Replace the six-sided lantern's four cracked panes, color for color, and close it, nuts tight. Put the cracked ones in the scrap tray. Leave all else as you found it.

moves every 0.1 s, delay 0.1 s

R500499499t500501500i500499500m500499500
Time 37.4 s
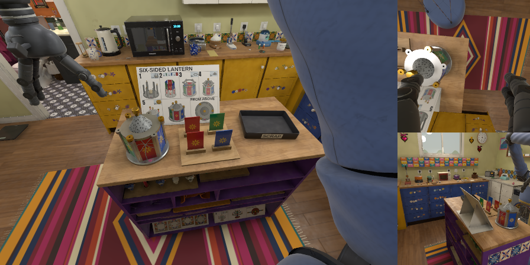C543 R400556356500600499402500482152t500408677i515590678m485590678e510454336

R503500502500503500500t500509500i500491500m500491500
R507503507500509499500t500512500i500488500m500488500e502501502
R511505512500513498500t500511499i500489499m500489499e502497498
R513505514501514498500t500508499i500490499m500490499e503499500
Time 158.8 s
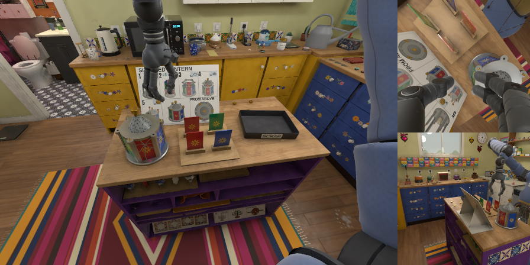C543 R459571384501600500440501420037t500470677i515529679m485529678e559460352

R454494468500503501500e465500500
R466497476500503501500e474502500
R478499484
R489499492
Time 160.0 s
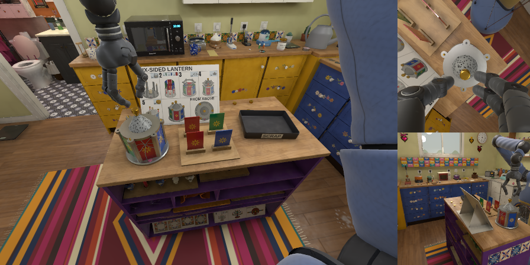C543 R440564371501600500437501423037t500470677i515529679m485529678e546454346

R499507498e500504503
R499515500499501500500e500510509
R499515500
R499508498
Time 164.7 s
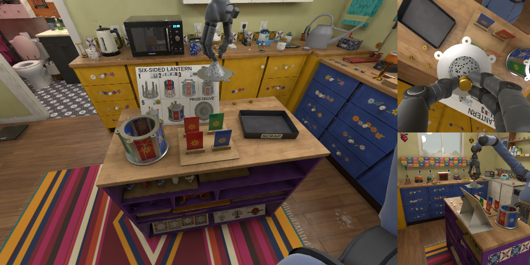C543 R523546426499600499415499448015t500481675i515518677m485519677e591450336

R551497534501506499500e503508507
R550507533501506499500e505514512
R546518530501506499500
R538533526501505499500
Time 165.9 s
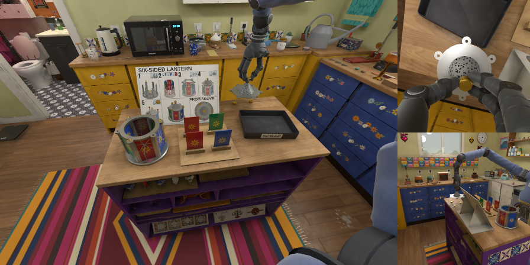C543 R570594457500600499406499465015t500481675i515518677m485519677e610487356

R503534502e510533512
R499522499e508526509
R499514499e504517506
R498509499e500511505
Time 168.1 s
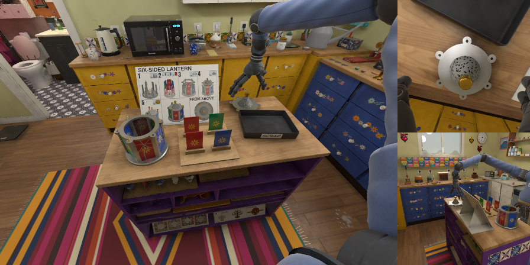C543 R572608459500600500406500465152t500396669i515609667m485609666e614496358

R489461492500499499500t500503502i500493504m500494504
R480455486500498499500i500495504m500495504e490478494
R470453480500497500500i500496503m500496503e489475492
R464456475499496500500t500499499i500500501m500499500e489477492
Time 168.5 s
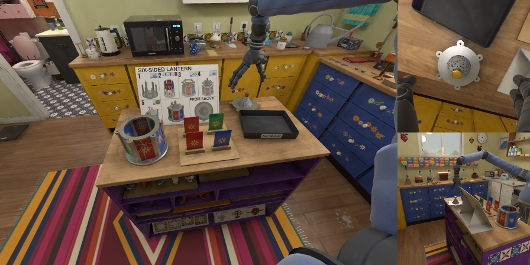C543 R563590453500600501407500463152t500399671i515602671m485602672e612485354

R460461473499495500500t500504502i500498501m500497501e488479493
R456472470499495500500t500500501i500498501m500499501
R451484467499495500500t500502501i500495502m500497501
R449495466499494500500t500509504i500490505m500492504e488494502
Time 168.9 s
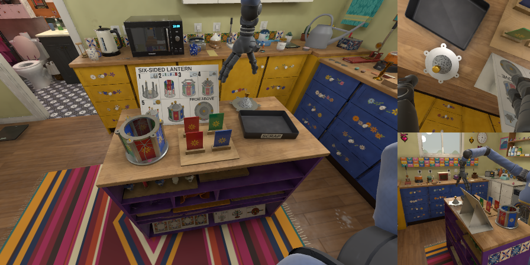C543 R544577441500600501410501456152t500400672i515600672m485599672e609477351

R448501465499494500500t500499499i500500501m500500501e487496504
R447503465499494501500i500503499m500503499e486499506
R449504465499494501500e485500506
R449504465499494500500t500498499e482500507
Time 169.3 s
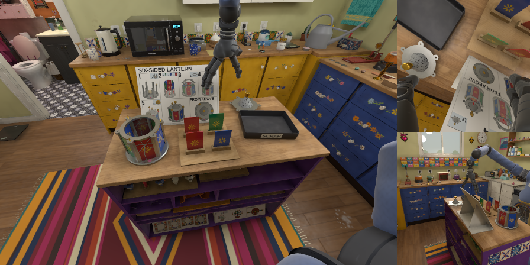C543 R522579425501600501415501448152t500399671i515599673m485599673e602474352

R448504465499494501500e480500509
R448504465499494501500e479500509
R449504465499494501500e476500509
R448504465499494501500e473501509
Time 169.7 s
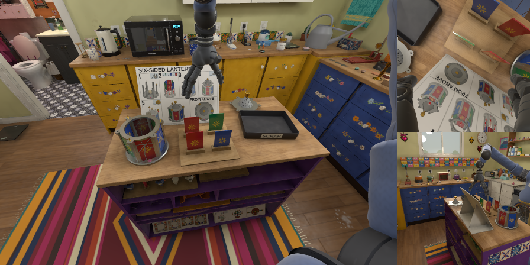C543 R500581410501600500420501440152t500399671i515600673m485600672e592473355

R448504465500494501500e471501509
R449504465500495501500e469501509
R449503465499494501500e466501508
R448504465499494501500e463501508
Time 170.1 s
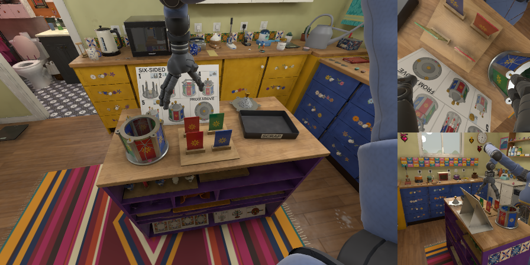C543 R477583395501600500426501433152t500399671i515600673m485600672e577471358

R448505465499494500500e462502507
R449504465500494500500e461502506
R450503466500494501500e461502504
R453502469500495501500e463502503
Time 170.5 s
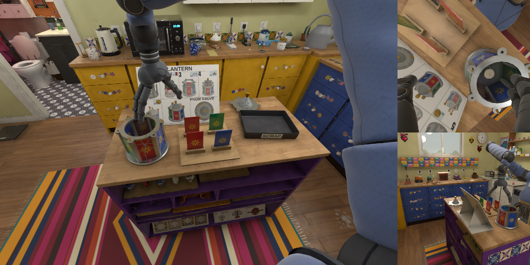C543 R455585380501600501432501427152t500399671i515600673m485600672e559470359

R458503472499496501500e465504502
R469503478499496501500
R479501485
R490499492
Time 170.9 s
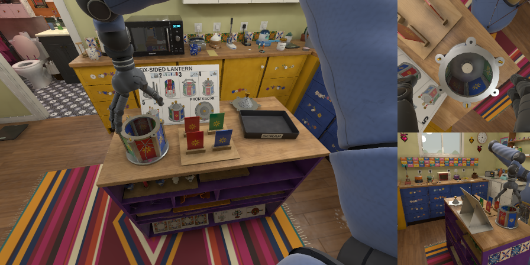C543 R441586371501600500436500423152t500399671i515600673m485600672e546471359

R497499497500499500500
hold
hold
R499506499t500503502i500496502m500497502
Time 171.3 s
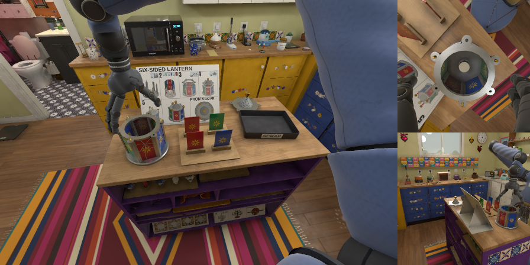C543 R440586370501600500437500423152t500399671i515600673m485600672e545471359

R499514498t500504503i500494503m500496503
R499519498t500504503i500495503m500496503
R499521499t500499500i500501500m500499500
R499519499t500507503i500496502m500494502
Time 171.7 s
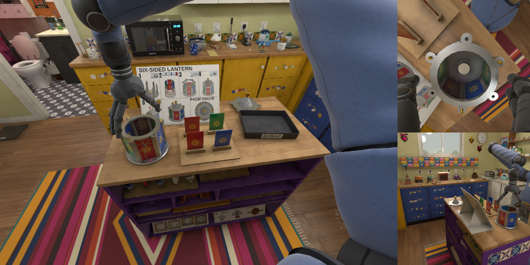C543 R440595370501600500437500423152t500402674i515595675m485596675e544476362

R499514499t500503501i500498501m500498501e498508505
R499508499t500506502i500495502m500495502
R499502498t500510504i500491504m500491504
Rt500498500i500501500m500501500
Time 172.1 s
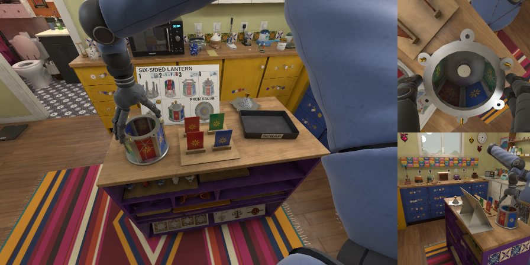C543 R440599370501600500437500423152t500410677i515590678m485590677e544478364

Rt500495498
Rt500496499i500496500m500496500
Rt500499500i500495501m500492501
Ri500494501
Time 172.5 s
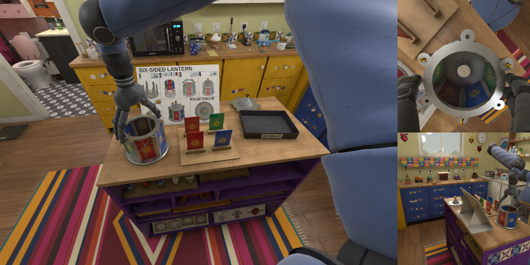C543 R439599370500600500437500423152t500406676i515587678m485586678e544478364

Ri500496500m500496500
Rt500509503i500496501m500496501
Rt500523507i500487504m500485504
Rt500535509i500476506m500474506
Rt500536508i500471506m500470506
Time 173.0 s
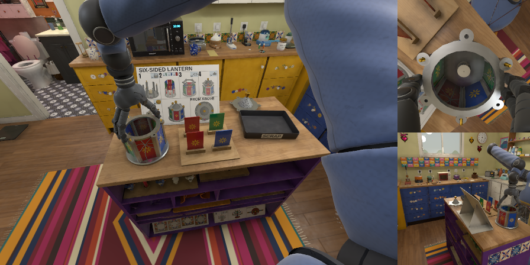C543 R439599370500600500437500423149t500412678i515583679m485583679e544478364

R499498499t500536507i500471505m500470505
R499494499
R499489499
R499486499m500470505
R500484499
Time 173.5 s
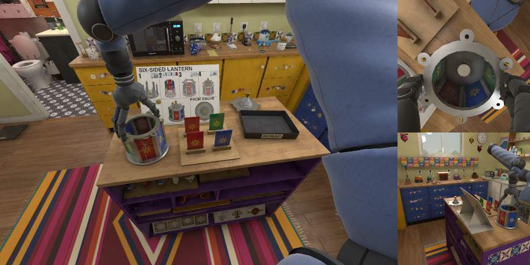C543 R439596370500600500437500423146t500414679i515582680m485582679e544476362

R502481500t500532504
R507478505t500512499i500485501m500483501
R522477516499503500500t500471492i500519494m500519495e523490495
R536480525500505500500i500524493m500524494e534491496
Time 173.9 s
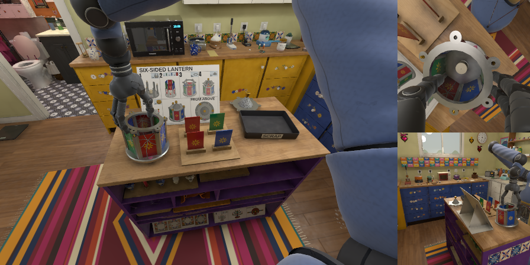C543 R441587371500600500436500423094t500448684i515564683m485564682e550471360

R529489518i500522493m500521494e525496498
R512497506t500491498i500507497m500505498
Rt500496499i500499500m500498500
Rt500498500i500495502m500492503
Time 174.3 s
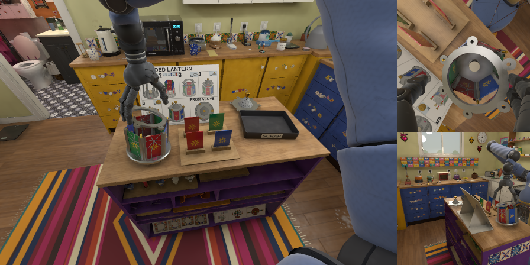C543 R450583377499600499433499426152t500416677i515594673m485596673e556470359

Rt500500499i500492503m500487504
Rt500501500i500492503m500490504
hold
Ri500496502
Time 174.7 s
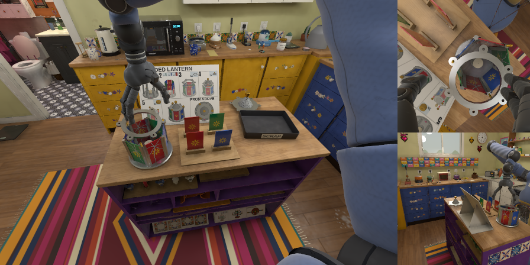C543 R450583377500600500433500425147t500416677i515585677m485585677e556470359

Rt500493500i500505501m500506501
R497500497501501501500t500487496i500514496m500515496
R495501495502502503500t500486495i500514495m500514495
R494501494502502504500t500490496
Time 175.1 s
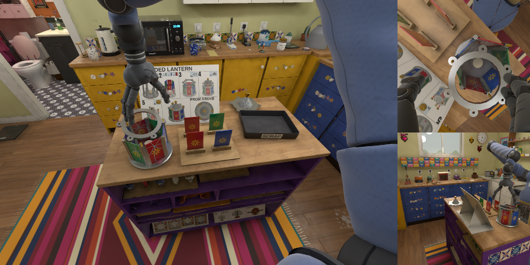C543 R450584377499600501433500426152t500407675i515593676m485593676e557470359

R493501494502502503500
R493502494502502503500t500498499
R493502494502502504500
R493502494502502504500
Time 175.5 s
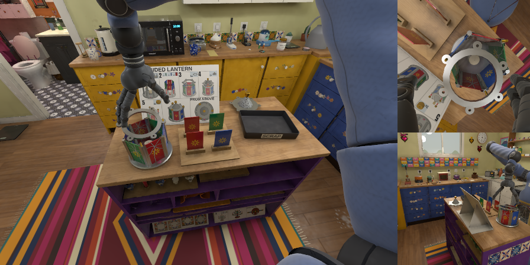C543 R447585375494600504430499428152t500399672i515599673m485599673e559472360

R494501494503501503500
R493501494503501503500
R493501494502502503500
R494502494502502503500
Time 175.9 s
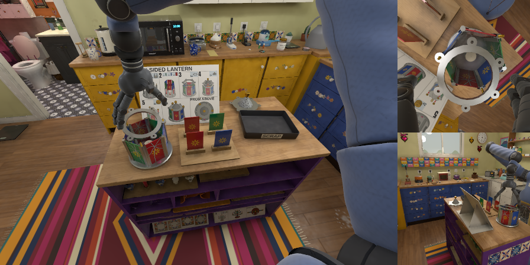C543 R444586373489599508429498430152t500399671i515599673m485599673e559473361

R495501495502501503500
R497500496
hold
hold
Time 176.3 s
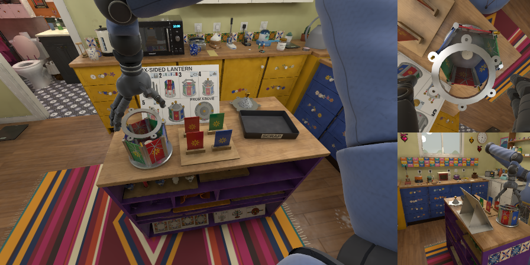C543 R442586372486599510428497431152t500399671i515599673m485599673e560474362

R498503499502502500500t500504502i500499501m500498501
R497508499503503501500i500498501m500497501
R497511498503504501500t500512506i500492504m500491504
R498511499503504501500t500502501i500498501m500498501e495503502
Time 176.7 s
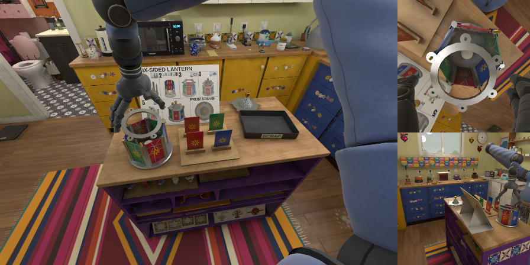C543 R442589372486598513426498433152t500402673i515598674m485597674e559476363

R497510500503502501500t500509504i500491504m500492504
R497510500t500497499i500500501m500501500
R498510500t500504502i500495502m500496502
R499509501t500495498i500503499m500503499
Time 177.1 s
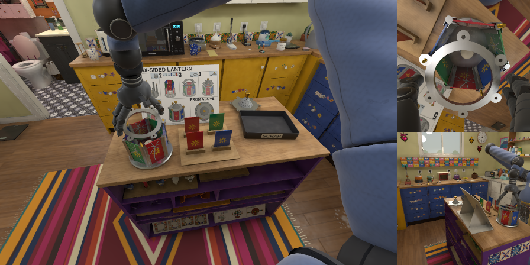C543 R441595372485598517424500435152t500407676i515593677m485592677e557477364

R499505500m500503499
hold
hold
hold
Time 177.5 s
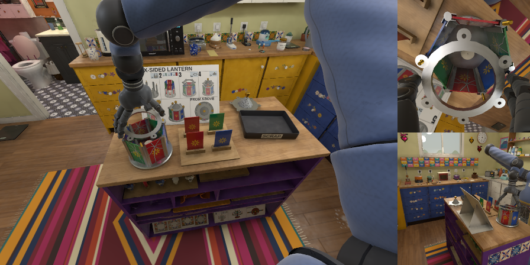C543 R441597372485597517424500435152t500404675i515594676m485594676e557478364

Rt500508502i500495502m500495502
Ri500488502m500488502
Rt500508501
Rt500500501i500494500m500494500
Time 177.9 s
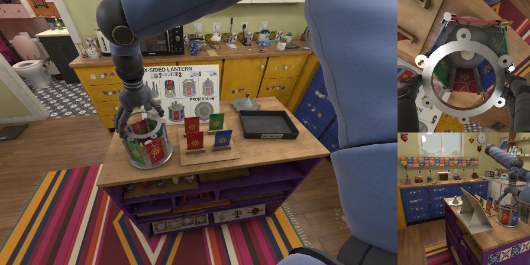C543 R441597372485597517424499435151t500411676i515585678m485584678e557478364

Rt500506503i500497502m500498502
Rt500519506i500488504m500489504
Rt500531507i500479506m500480505
Rt500534507i500474506m500475505
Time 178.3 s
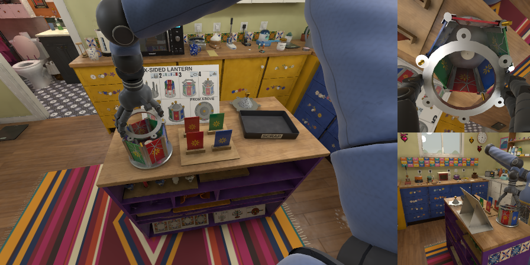C543 R441596372485597517424500435148t500413678i515584679m485583679e557478364

Rt500533506i500474506m500475505
Rt500534506i500473505m500475505
R498499499499500499500
Rt500533506
hold
R499499499500500500500
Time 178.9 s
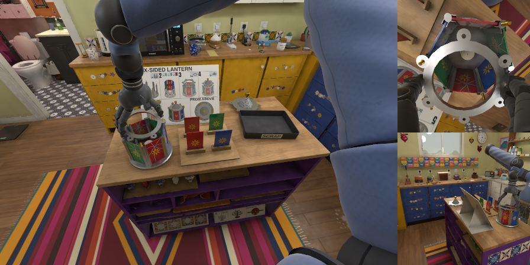C543 R441596372486598516423500436148t500413678i515584679m485583679e556478364

R499499499499500500500
hold
hold
R498499499
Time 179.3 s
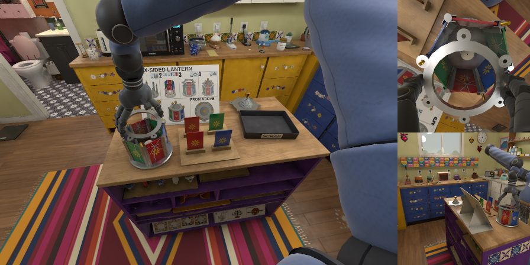C543 R441596372486598515423499436148t500413678i515584679m485583679e556478364

R498499499499500500500t500532506i500474505
hold
hold
hold
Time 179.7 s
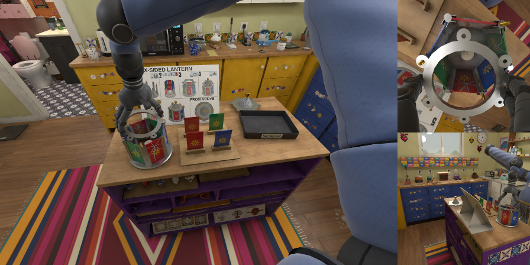C543 R441596372486598514423498436148t500413678i515584679m485583679e556479365

R499499499499500500500
hold
R498499500
hold
R498499499499500500500
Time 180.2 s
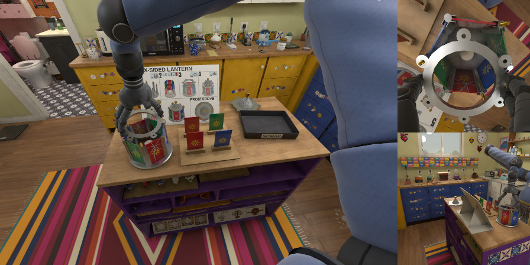C543 R441596373486598513423497436148t500413678i515584679m485583679e557479365

hold
hold
hold
hold
R499499500499500500500
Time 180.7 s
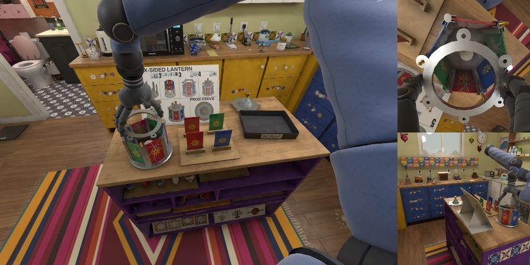C543 R441596372486598512423497436148t500413678i515584679m485583679e557479365

hold
hold
hold
R498499499499500499500
